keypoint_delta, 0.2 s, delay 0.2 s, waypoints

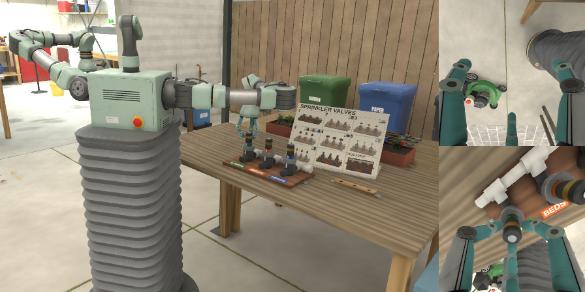R 146 500 1635, 0 100 0, -34 -1 -94, 38, tips 0 -27 147, 24 14 147, -23 14 146. L -638 331 1809, 0 100 0, 97 0 -23, 142, tips 0 82 147, 71 -41 147, -71 -41 147. Base. Camera 644, 1 32 95, 100 -2 0

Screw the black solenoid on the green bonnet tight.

R501500500435499490563500511t500500500i500500500m500500500 L500500500500500500500500500 B500500500
